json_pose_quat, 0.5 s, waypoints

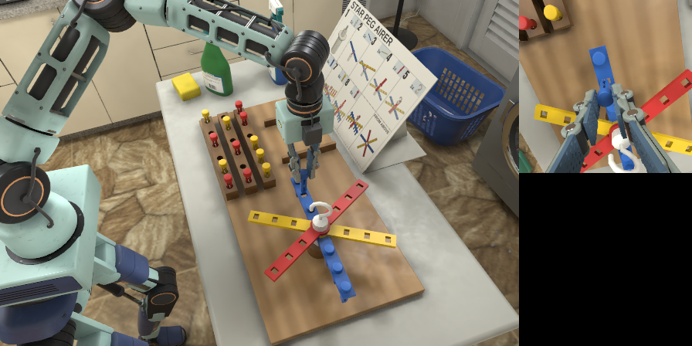R 563 38 181, 0 0 -100, 100 10 0, 19. Base. Camera 419 -509 843, 6 65 -76, 98 -18 -8
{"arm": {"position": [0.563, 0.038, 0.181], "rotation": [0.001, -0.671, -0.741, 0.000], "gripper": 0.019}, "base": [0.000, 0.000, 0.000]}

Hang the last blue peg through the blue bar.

{"arm": {"position": [0.565, 0.037, 0.157], "gripper": 0.000}}
